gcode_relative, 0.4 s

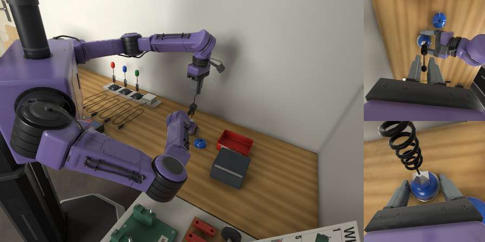R 580 50 19, 55 53 -64, 69 -72 0, 71. L 581 50 215, 0 0 -100, -85 -52 0, 19. Base. Camera 194 -675 627, 35 74 -57, 93 -35 11

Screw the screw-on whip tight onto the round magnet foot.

T1 G91 G1 X0.0 Y0.0 Z0.0 A0.0 B0.0 C0.0 S60.8
T2 G91 G1 X0.1 Y0.2 Z0.6 A0.0 B0.0 C49.1 S18.9
